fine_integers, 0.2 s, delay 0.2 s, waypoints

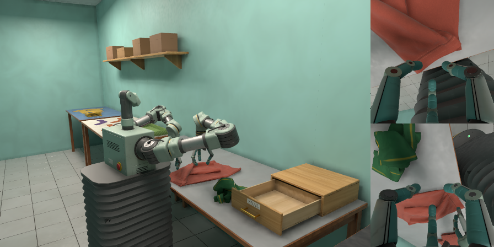R 339 -233 184, 6 8 -100, -49 87 4, 55, tips 0 -36 147, 31 17 147, -31 18 147. L 315 -13 104, -1 3 -100, 1 -100 -3, 46, tips 0 31 147, 27 -16 147, -27 -15 147. Base. Camera -641 -1302 691, 62 76 -20, 77 -64 -3
33937,-23308,18406,-7769,29670,926,5533,0,-3596,14657,3051,1745,14671,-3093,1818,14668,31460,-1287,10443,-31083,-104,125,4594,0,3091,14658,2700,-1559,14650,-2681,-1518,14684,0,0,0

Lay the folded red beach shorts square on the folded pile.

33133,-19436,15977,-10408,29020,612,5284,0,-3496,14657,3027,1741,14674,-3055,1763,14670,31362,2989,10966,-30415,-7838,-49,4759,0,3102,14656,2706,-1574,14644,-2781,-1618,14684,3,20,2
